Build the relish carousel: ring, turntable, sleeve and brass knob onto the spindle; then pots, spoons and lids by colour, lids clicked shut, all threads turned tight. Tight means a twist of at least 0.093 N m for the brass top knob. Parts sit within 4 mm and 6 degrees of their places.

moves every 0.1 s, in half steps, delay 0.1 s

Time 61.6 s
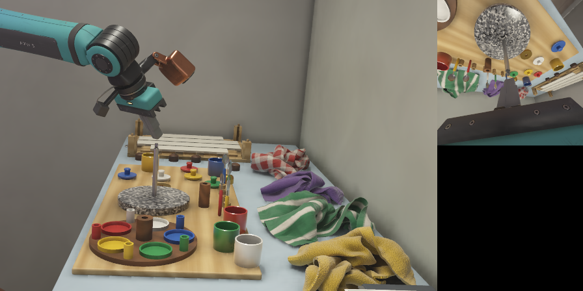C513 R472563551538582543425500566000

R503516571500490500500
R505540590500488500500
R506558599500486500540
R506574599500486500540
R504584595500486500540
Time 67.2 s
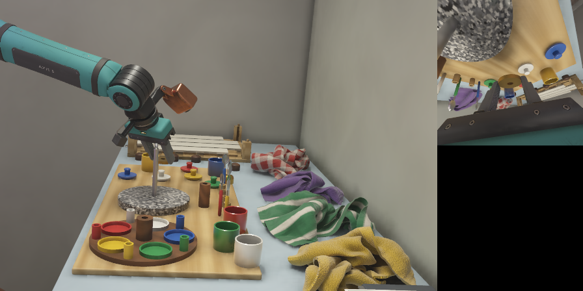C513 R474582578530582549414500552045

R493392431
R491406414
R490422403
R490450397
R489478402
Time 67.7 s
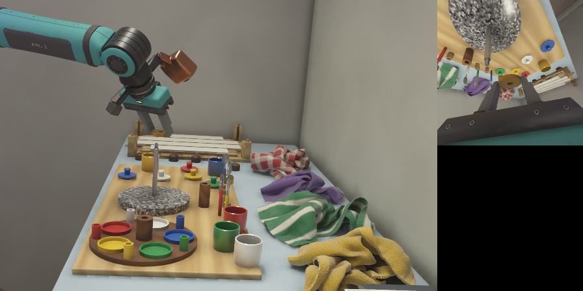C513 R472562560530582550414500552045

R492502425
R493516455
R497516482
R497508495
hold
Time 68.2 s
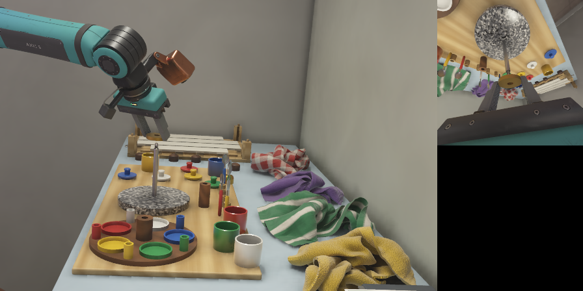C513 R472563550530582550414500552045

hold
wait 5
R499506504
R499516504
R500524503
R499530502
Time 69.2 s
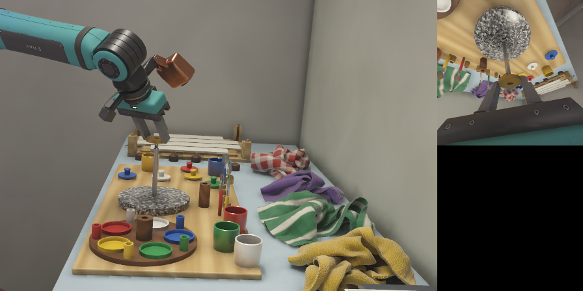C513 R472565550530582549414500552045

R497534500
R497544500
R497562500
R499582502
R497596503
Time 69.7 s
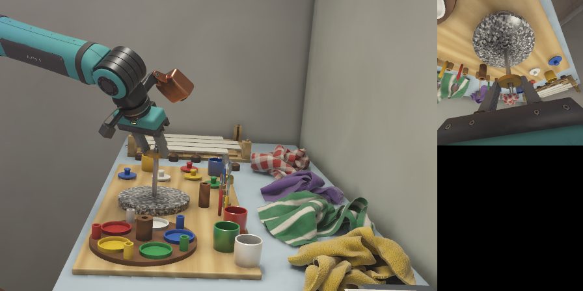C513 R472577550530582550414500552045

R499600502
R499592502
R499580502497500500500
R497558500
R496536502
